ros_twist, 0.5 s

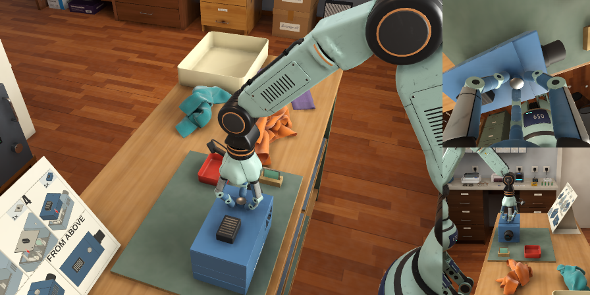R 419 7 948, -1 0 -100, -73 -69 1, 30, tips 0 -22 147, 20 11 147, -19 12 147. Base. Camera 136 634 1679, 36 -68 -64, -89 -45 -2

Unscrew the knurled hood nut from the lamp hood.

twist: {linear: {x: -0.001, y: 0.000, z: 0.000}, angular: {x: 0.00, y: 0.00, z: -0.31}}
gripper: {position: 0.007}
thumb: {thumb_x: 0.000, thumb_y: 0.013, thumb_z: -0.007}
index: {index_x: -0.016, index_y: -0.007, index_z: -0.009}
middle: {middle_x: 0.015, middle_y: -0.010, middle_z: -0.008}
cmd_vel: {linear: {x: 0.000, y: 0.000}, angular: {z: 0.000}}
